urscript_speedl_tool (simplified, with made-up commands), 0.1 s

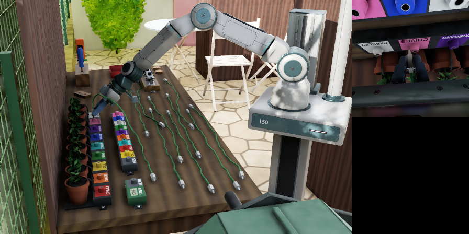R -329 632 1534, -69 71 -15, 21 0 -98, 15. Base. Camera 699, 0 39 92, 100 0 0

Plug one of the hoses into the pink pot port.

speedl(in_tool([-0.009, 0.010, -0.005, 0.00, 0.00, 0.00]), a=5)
rq_move(255)
set_base([0.000, 0.000, 0.00])
